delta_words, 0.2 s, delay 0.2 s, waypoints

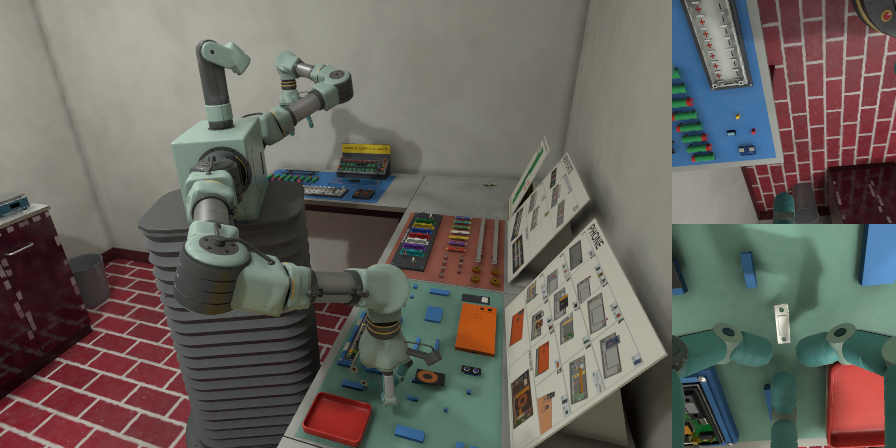R 54 625 583, 0 100 0, -83 0 -56, 18, tips 0 -17 133, 15 9 132, -15 9 133. L -191 327 1655, 0 100 0, 4 0 -100, 142, tips 0 82 147, 71 -41 147, -71 -41 147. Base. Camera 1450, -3 42 91, 100 6 0

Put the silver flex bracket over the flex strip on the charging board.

R right 1 down 18 ccw 3 open 1t500499500i500500500m500500500 L right 1 tipaway 0 B500501501
